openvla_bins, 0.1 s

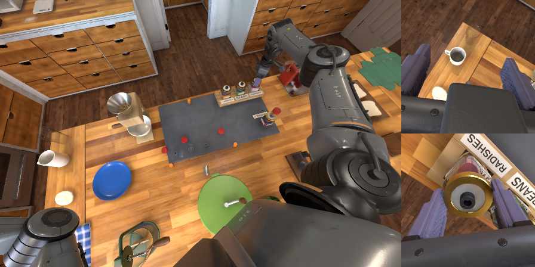R 351 -330 832, 0 37 93, -38 86 -34, 58. L -698 47 263, -45 -25 86, 77 -59 23, 94. Base. Head -39 69. Camera 1685, 0 -36 -93

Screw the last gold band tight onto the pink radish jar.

128 128 128 129 142 164 141 128 128 128 128 128 128 255 128 128 128 128 128
